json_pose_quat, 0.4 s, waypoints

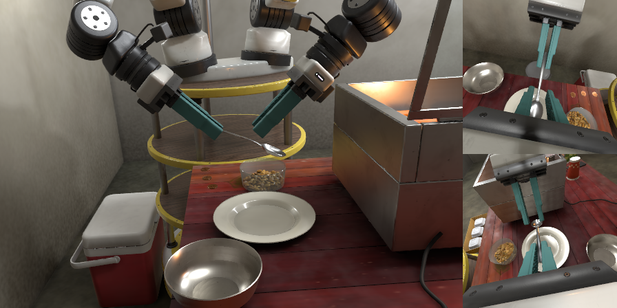R 640 -237 197, 24 68 -69, 94 -35 -1, 10. L 667 -156 197, -25 -66 -71, -93 36 -2, 26. Camera 1266 -424 392, -88 31 -35, 35 94 -6
{"right": {"position": [0.640, -0.237, 0.197], "rotation": [0.228, -0.755, -0.524, -0.320], "gripper": 0.010}, "left": {"position": [0.667, -0.156, 0.197], "rotation": [0.312, 0.518, -0.765, 0.223], "gripper": 0.026}}

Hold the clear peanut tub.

{"right": {"gripper": 0.000}, "left": {"position": [0.634, -0.122, 0.203], "rotation": [0.185, 0.366, -0.885, 0.218]}}
